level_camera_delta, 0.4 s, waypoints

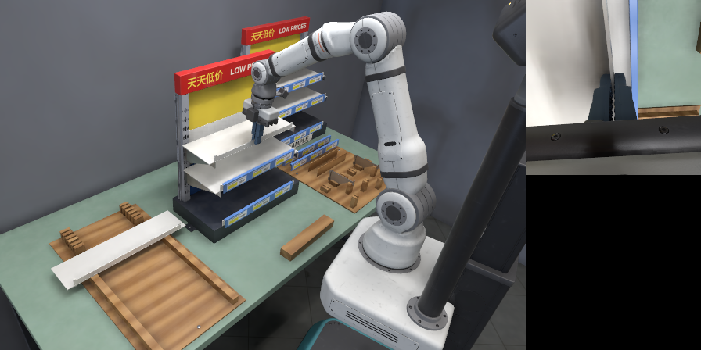R 31 651 1141, -6 100 -2, 72 3 -70, 3. Base. Camera 937, 5 57 82, 100 -8 0

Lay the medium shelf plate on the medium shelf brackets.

R500501500500500500521 B500500500
